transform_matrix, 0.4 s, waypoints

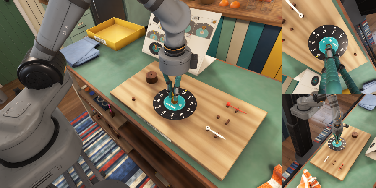R 515 -110 969, 1 1 -100, -100 -3 -1, 12. Base. Camera 152 -400 1452, 41 58 -70, 72 -68 -14
matrix: 0.035 -0.999 0.008 0.515 -0.999 -0.035 0.006 -0.110 -0.005 -0.009 -1.000 0.969; gripper: 0.012
base: 0.000 0.000 0.000

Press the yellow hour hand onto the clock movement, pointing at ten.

matrix: 0.035 -0.999 0.009 0.515 -0.999 -0.035 0.006 -0.110 -0.005 -0.009 -1.000 0.960; gripper: 0.000
